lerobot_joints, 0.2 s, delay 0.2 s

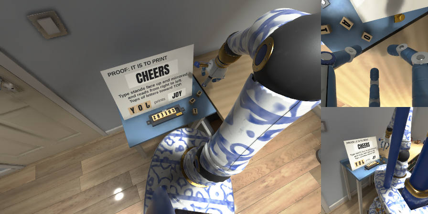R joints -13 8 -22 122 14 40 10, 461 -28 954, 20 7 -98, 86 -48 14, 51, tips 0 -34 147, 29 17 147, -29 17 147. Torso joints 489. Base. Head 7 63. Camera 3 158 1493, 45 5 -89, 11 -99 0
{"j1.pos": -12.7, "j2.pos": 8.2, "j3.pos": -21.6, "j4.pos": 122.0, "j5.pos": 13.8, "j6.pos": 40.1, "j7.pos": 10.4, "grip.pos": 36, "thumb_x.pos": 0.0, "thumb_y.pos": -33.6, "thumb_z.pos": 146.6, "index_x.pos": 29.4, "index_y.pos": 16.9, "index_z.pos": 146.9, "middle_x.pos": -29.1, "middle_y.pos": 16.9, "middle_z.pos": 146.9, "t1.pos": 488.6, "forward.pos": 0.0, "left.pos": 0.0, "turn_left.pos": 0.0, "pan.pos": 6.6, "tilt.pos": 62.8}

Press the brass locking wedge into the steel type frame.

{"j1.pos": -14.8, "j2.pos": 15.1, "j3.pos": -28.9, "j4.pos": 113.9, "j5.pos": 22.4, "j6.pos": 45.1, "j7.pos": 31.7, "grip.pos": 37, "thumb_x.pos": 0.0, "thumb_y.pos": -33.6, "thumb_z.pos": 146.8, "index_x.pos": 29.1, "index_y.pos": 16.7, "index_z.pos": 146.9, "middle_x.pos": -29.1, "middle_y.pos": 16.8, "middle_z.pos": 146.8, "t1.pos": 488.8, "forward.pos": 0.1, "left.pos": -0.1, "turn_left.pos": 0.0, "pan.pos": 6.5, "tilt.pos": 62.7}
